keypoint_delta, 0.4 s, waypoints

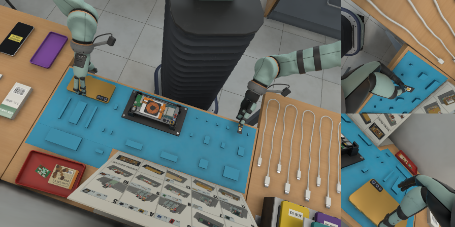R -227 668 369, 1 100 -1, -31 -1 -95, 81, tips 12 -8 104, 17 86 105, 4 86 105. L 292 684 238, -45 6 -89, 5 -99 -9, 0, tips 14 -35 104, 15 -44 105, 5 -38 52. Base. Camera 724, 7 93 36, 100 -8 0

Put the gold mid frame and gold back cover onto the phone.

R497545503498500500497499500t500500500i500500500m500500500 L500500500t502492497i501510496m500500500 B500500500
